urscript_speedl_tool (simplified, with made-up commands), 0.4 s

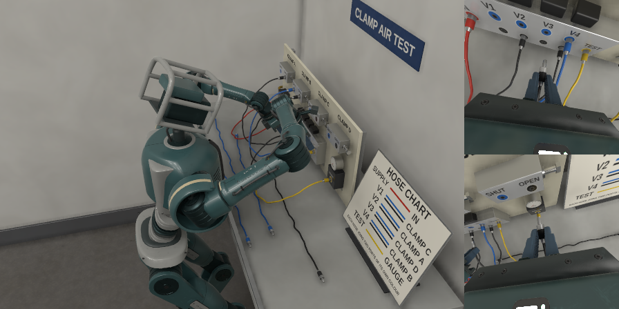R 246 949 1394, 50 86 9, 18 -1 -98, 14. L 180 1083 1682, 49 86 13, 26 0 -97, 13. Base. Camera 1228, -2 58 82, 100 4 0

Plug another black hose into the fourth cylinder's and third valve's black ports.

right: speedl(in_tool([0.062, -0.022, 0.071, 0.05, 0.01, -0.06]), a=5)
right: rq_move(255)
left: speedl(in_tool([0.004, 0.000, 0.146, -0.04, -0.01, 0.07]), a=5)
left: rq_move(254)
set_base([0.000, 0.000, 0.000])
